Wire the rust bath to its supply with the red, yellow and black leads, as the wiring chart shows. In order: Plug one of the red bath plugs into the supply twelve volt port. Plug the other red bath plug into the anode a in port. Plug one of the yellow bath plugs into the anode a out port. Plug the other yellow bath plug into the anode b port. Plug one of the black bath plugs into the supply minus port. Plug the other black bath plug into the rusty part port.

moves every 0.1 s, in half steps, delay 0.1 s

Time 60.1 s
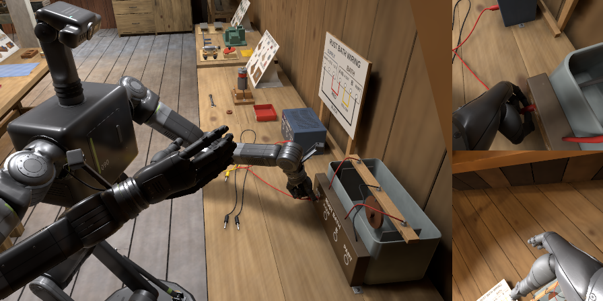C534 R483581378548491587577457453096t515488623i521606624m504606625r487607622l472604602e378617310 L565699469549578461510450414004t517467605i518440607m506455569r490459560l479460554e475665501

Li499493500m500500502r500500504
L499500504t500502499i500498500m500500501l500500502
hold
hold
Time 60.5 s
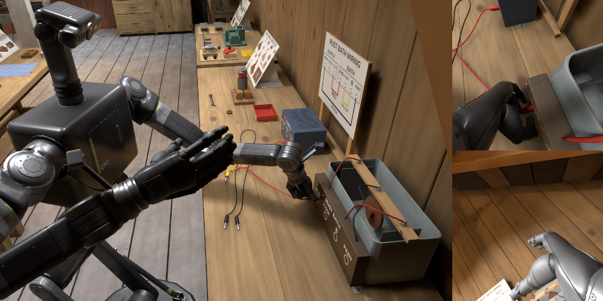C534 R483581378548491587577457453096t515488623i521606624m504606625r487607622l472604602e378617310 L564699469549578461510450414017t517475607i517431607m506456573r490460566l478461559e475665501

Li500501500
L496494502
L490476500
L480458501498502499500
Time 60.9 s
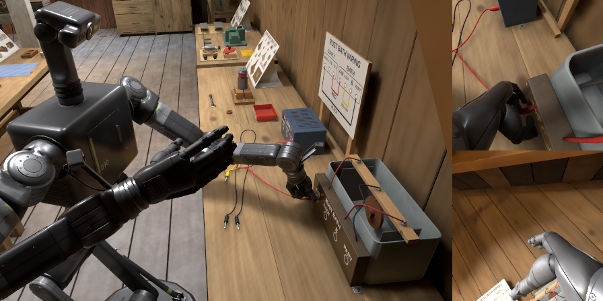C534 R483581378548491587577457453096t515488623i521606624m504606625r487607622l472604602e378617310 L564699469549578461510450414016t517475606i517431607m506457574r490460566l478461560e475665501

L471452499500506497500
L460460501501514498500
L445470498503524495500
L435478498503532492500
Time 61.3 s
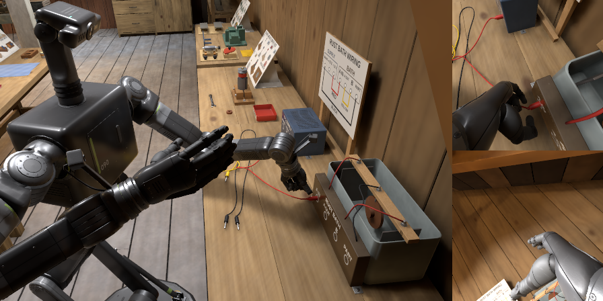C534 R483581378548491587577457453096t515488623i521606624m504606625r487607622l472604602e378617310 L558690468547577458503450413016t517475606i517432607m506457574r490460566l478461560e473667504

L432484503504538491500
L433486512504540491500e458522571
L445490520504540491500
L458494525504540491500
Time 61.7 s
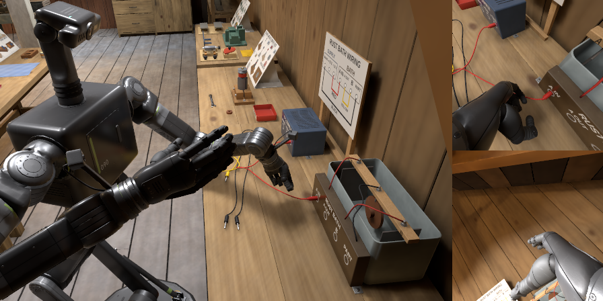C534 R483581378548491587577457453096t515488623i521606624m504606625r487607622l472604602e378617310 L544687469541576449477454414016t517475606i517432607m506457574r490460566l478461560e465673515

L468498529504540491500
L470500533504538491500
L471502538502540490500
L472502539502540490500
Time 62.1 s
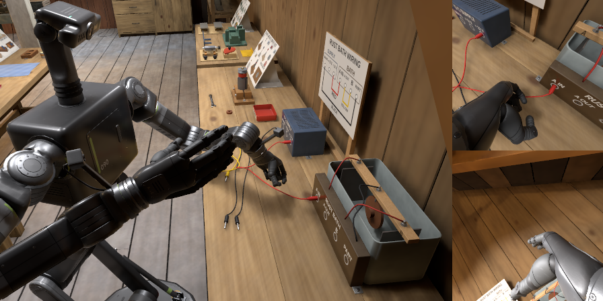C534 R483581378548491587577457453096t515488623i521606624m504606625r487607622l472604602e378617310 L537687474530575441452459423016t517475606i517432607m506457574r490460566l478461560e457673529

L472502539504538491500
L471500538504538491500e459472576
L472500539504538491500
L472502539504540491500
